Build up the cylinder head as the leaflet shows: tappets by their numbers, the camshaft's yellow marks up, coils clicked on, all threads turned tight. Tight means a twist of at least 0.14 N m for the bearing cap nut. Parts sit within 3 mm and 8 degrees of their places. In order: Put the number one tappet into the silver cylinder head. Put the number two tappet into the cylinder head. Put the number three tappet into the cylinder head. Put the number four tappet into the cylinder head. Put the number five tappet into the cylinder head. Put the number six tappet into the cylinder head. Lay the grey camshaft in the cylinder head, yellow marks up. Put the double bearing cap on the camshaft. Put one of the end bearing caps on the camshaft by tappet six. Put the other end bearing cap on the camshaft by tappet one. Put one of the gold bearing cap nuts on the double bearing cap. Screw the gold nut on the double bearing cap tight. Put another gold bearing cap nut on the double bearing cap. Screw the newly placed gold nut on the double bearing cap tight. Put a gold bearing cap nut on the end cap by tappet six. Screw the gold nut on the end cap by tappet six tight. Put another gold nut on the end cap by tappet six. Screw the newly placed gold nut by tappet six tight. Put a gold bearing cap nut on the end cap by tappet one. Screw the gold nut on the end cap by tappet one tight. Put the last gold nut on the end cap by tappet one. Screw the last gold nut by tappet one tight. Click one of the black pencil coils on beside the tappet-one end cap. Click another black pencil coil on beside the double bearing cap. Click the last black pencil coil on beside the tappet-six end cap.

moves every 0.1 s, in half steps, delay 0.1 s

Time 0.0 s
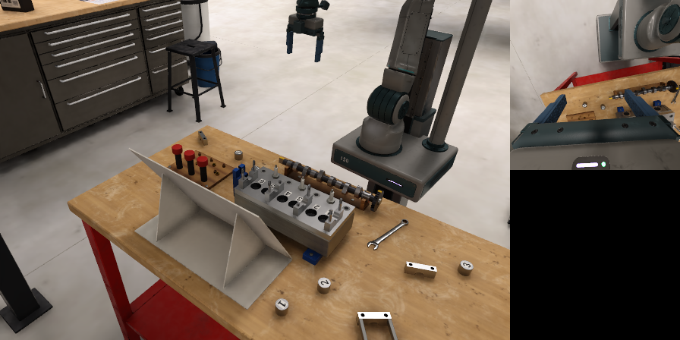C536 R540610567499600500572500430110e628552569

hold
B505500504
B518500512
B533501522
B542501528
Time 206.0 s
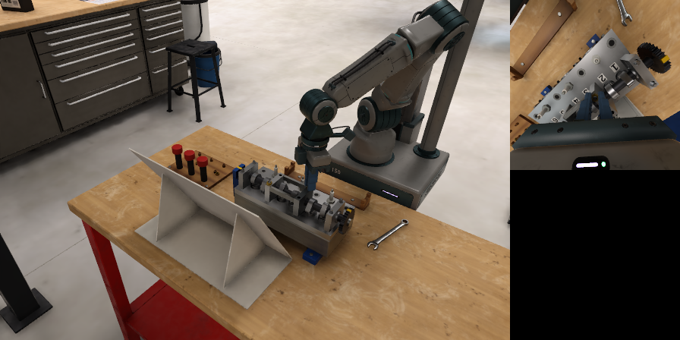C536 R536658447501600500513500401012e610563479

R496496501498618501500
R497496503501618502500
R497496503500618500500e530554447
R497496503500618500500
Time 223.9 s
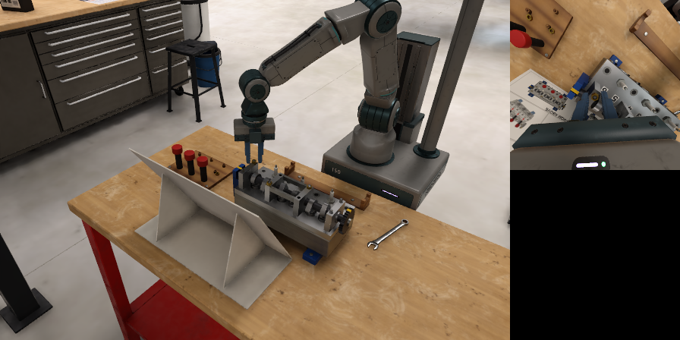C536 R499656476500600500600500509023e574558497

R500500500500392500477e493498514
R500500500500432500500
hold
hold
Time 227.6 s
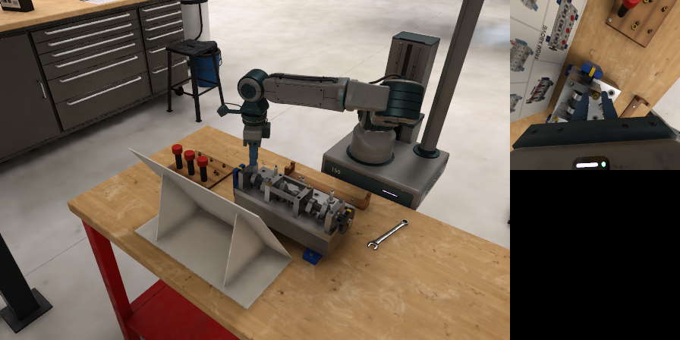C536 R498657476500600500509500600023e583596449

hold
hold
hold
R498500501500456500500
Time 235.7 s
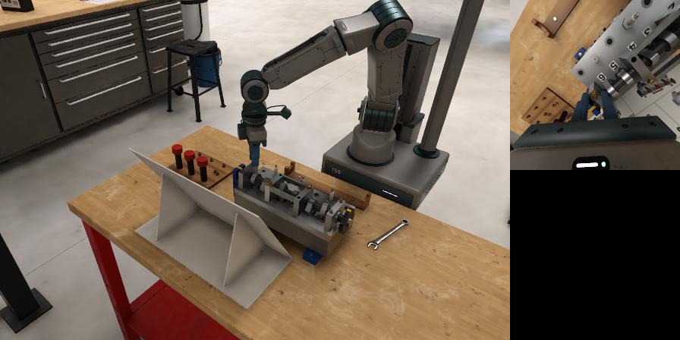C536 R499657476500600500531500405023e579562485

R500500503500384500500e488488532
R502500499500384500500
R500500497500382500500
R500500500502382499500
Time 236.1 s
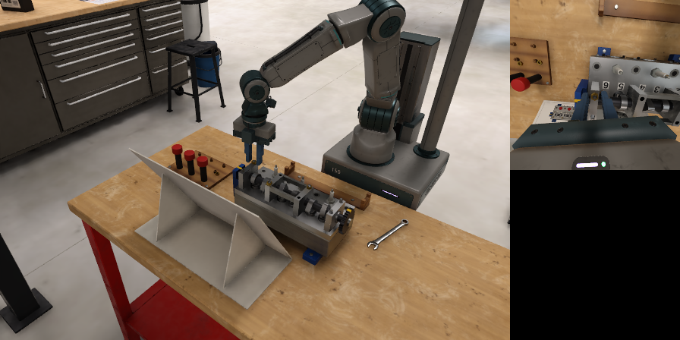C536 R499657476500600500593500464023e576559493

R500500500502382499500e490496522
R500500500500390500477
R500500500500432500500
R500500503500476500500
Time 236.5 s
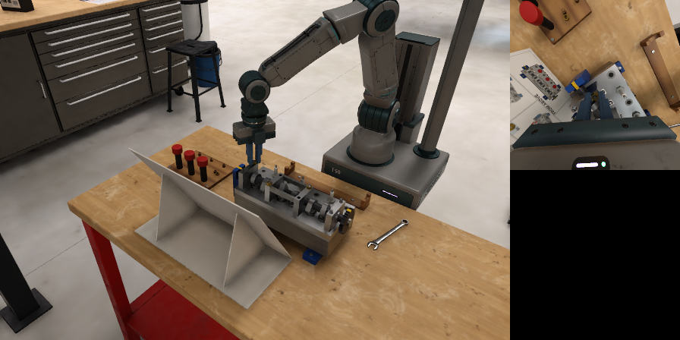C536 R499657476500600500590500544013e574558498

hold
hold
hold
R498500501500534500500
R498500501500570500500
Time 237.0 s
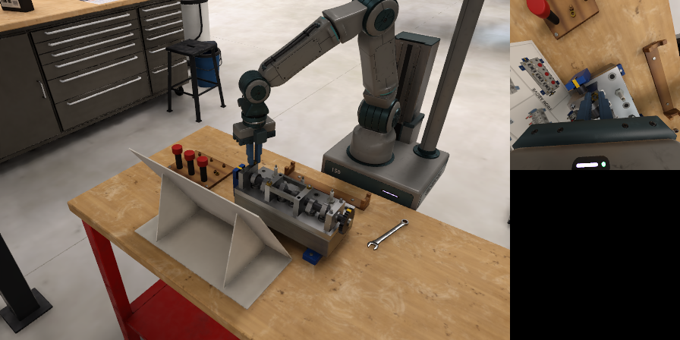C536 R499657476500600500588500548012e573558499

R500500500500596500500e509504476
R501500502500610500500
R501500502500616500500
R501498502500618500500e512510468
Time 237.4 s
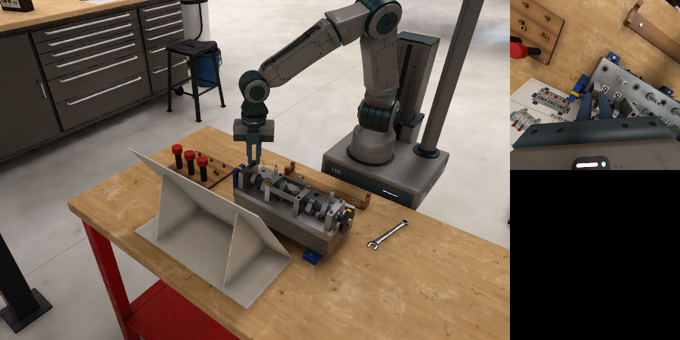C536 R498657476500600500599500484012e575559495

R501498502500618500500
R501498502500618500500
R501498502500618500500e514516461
R501498502501618502500
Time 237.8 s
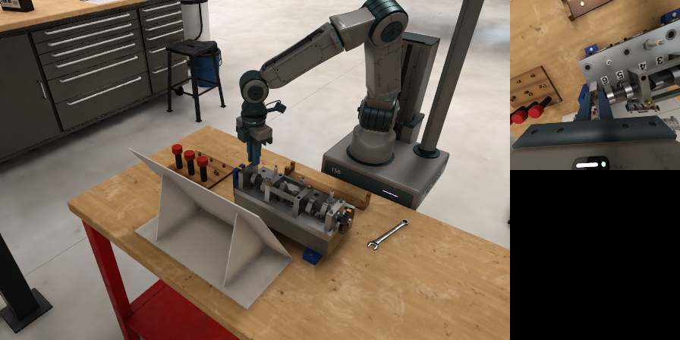C536 R498657476500600499559499419012e577561488

R501498502501618502500
R501498502500618500500
R501496502500618500500e515530450
R500496500500618500500
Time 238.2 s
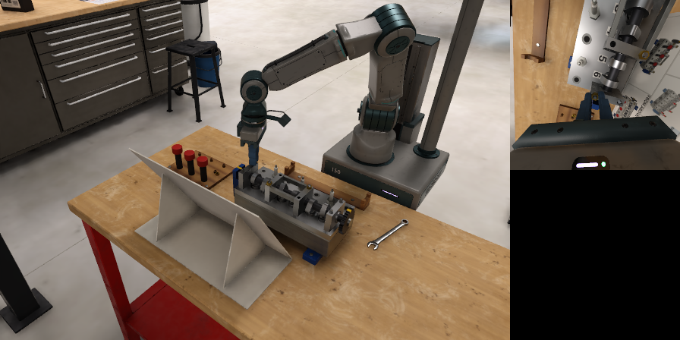C536 R498657476500600500464500407012e580565479

R502496499500618500500
R502496499498618501500e512538450
R502496499498618501500
R502496499501616502500
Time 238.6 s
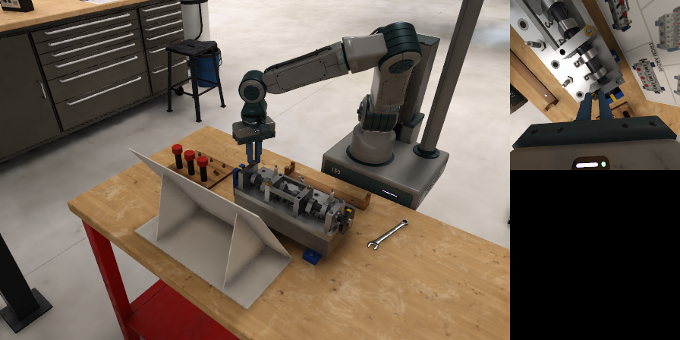C536 R498657476500600499405500470012e583573468

R502496499501616502500e506546452
R500494497498618501500
R500494497498618501500e502550456
R500494497498618501500
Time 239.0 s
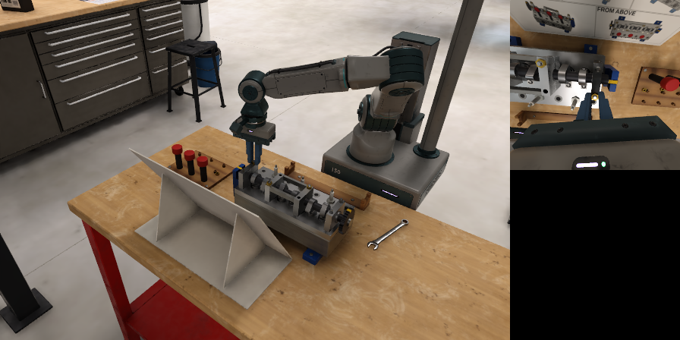C536 R499658476500600500417500555012e584583458

R500494497500618503500
R500494497500610503500e498548470
R499494498498582501500
R499494498500550500511
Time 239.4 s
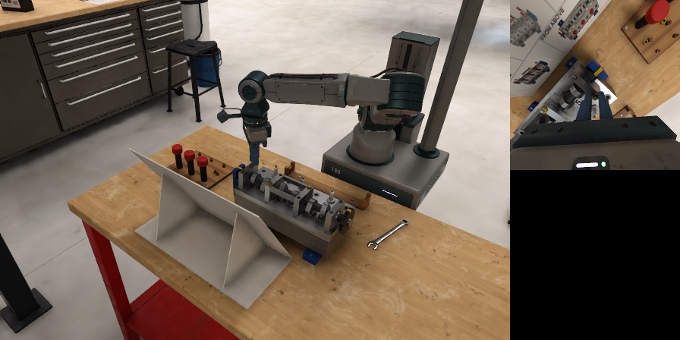C536 R499658476500600500479500598012e583594450

R499494498500524500500
hold
hold
hold
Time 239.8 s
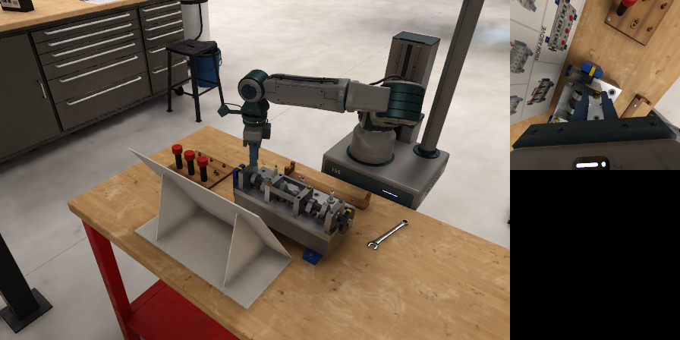C536 R498657476500600500512500599023e583596449

hold
hold
hold
R501500502
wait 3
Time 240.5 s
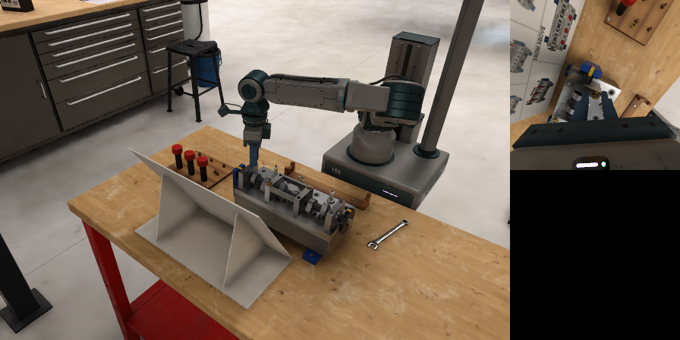C536 R499657476500600500512500599023e583596449

R500500500500456500500
R498500501500412500500e504464520
R500498503500390500500
R500500500502384499500
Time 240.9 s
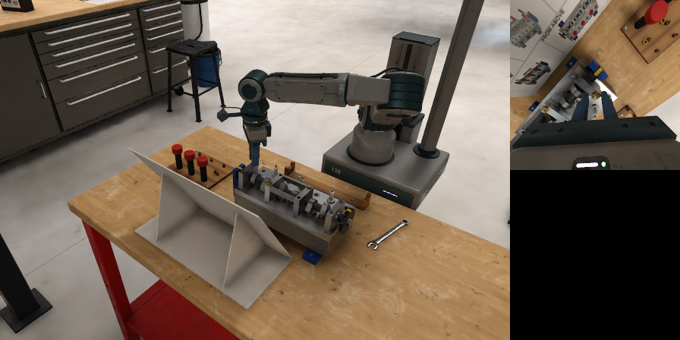C536 R498657476500600500470500595023e583592451

R500500500502382499500e502454536
R500500500500384500500
R500500500500384500500
R500500503500382500500e498454544
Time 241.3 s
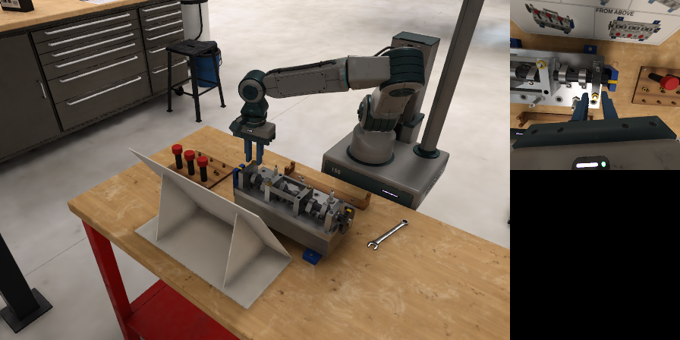C536 R498657476500600500407500537023e584582459

R500500503500382500500
R500500500502382499500
R500498500502382499500
R500500500500382500500e491466548
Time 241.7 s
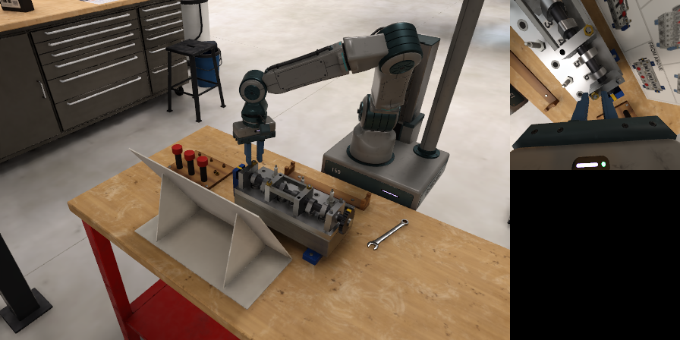C536 R498657476500600500413500450023e583572469

R500500500500384500500
R500500500502384499500
R500500500500382500500e486476544
R500500500500382500500
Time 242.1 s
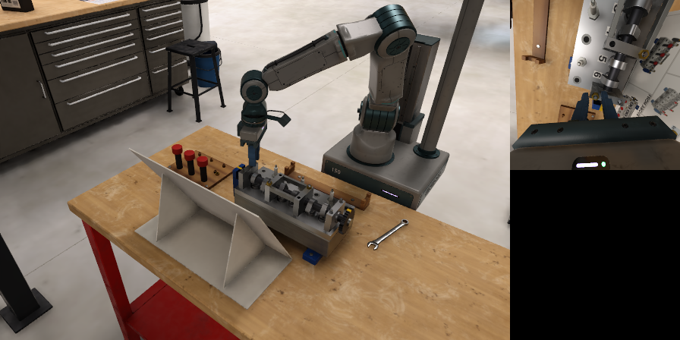C536 R498657476500600500484500401023e580565480

R500500500502382499500
R500500500502382499500
R500500500500382500500e489488533
R501500502500384500500
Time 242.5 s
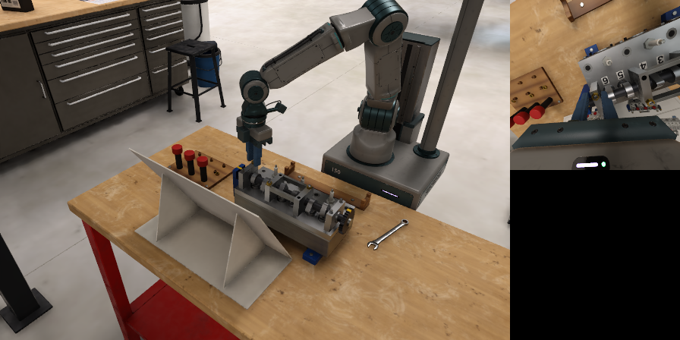C536 R498657476500600500558500419023e577561489

R500500500500384500500
R500500500500382497500
R500500500502382499500
R500500500500390500477e493494517
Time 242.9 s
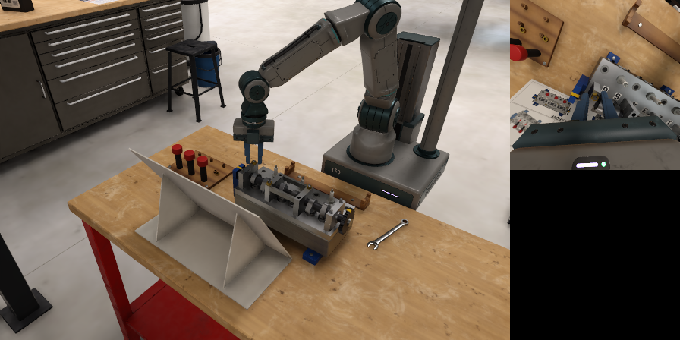C536 R498657476500600500600500505023e574559496

R500500500500432500500
R502500499500476500500
hold
hold
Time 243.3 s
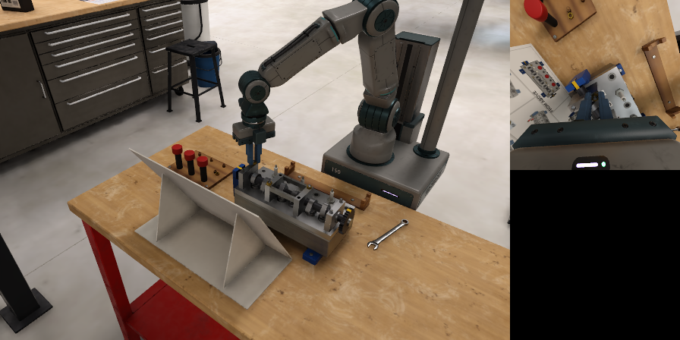C536 R498657476500600500589500545012e573558498

hold
R501500502500542500500
R501500502500584500500
R500500500500606500500
R500500500500614500500
